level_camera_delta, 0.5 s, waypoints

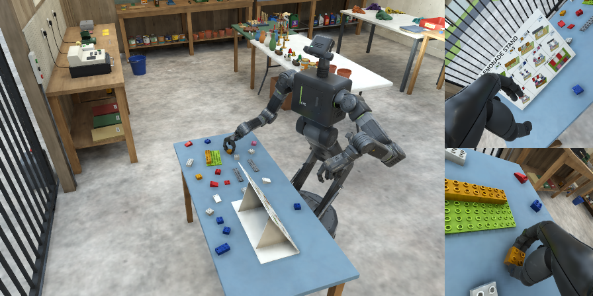R 17 1241 1810, 0 100 0, -79 0 61, 26, tips 15 25 124, 23 66 125, 5 66 124, -10 41 62, -21 40 56. L 452 948 1144, 0 100 0, 100 0 5, 47, tips 15 -15 124, 24 -78 125, 7 -77 125, -10 -40 66, -21 -39 59. Base. Camera 1260, -1 56 83, 100 3 0

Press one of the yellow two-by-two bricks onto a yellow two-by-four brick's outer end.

R444463455500462500485t504532488i498481493m500485494r500501495l500501497 L500500500500500500501t500500500i500500500m500500500l500500500 B500500500
